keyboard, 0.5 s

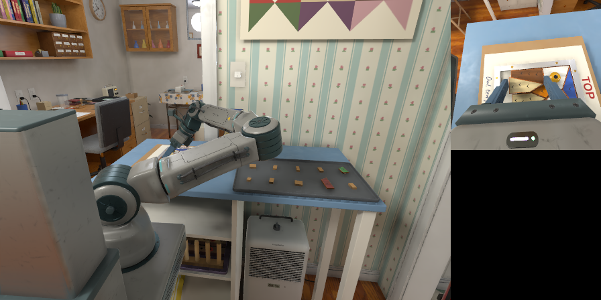R -229 370 913, -61 79 10, 15 -1 99, 76. Base. Camera 421, 0 36 93, 100 0 0

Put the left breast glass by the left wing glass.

> f6 i2 x6
